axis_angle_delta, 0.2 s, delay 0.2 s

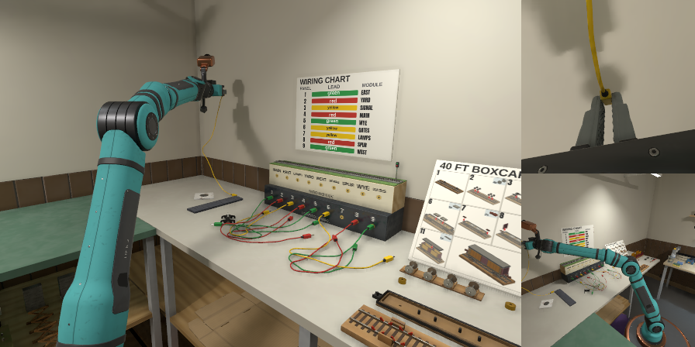R 1078 63 486, 98 -20 -2, 20 98 0, 11. Camera -335 -447 417, 95 22 -21, 22 -97 0

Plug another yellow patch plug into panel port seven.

position: -0.6 -0.9 1.9; rotation: -0.07 -0.60 0.80 2.5; gripper: 0.0
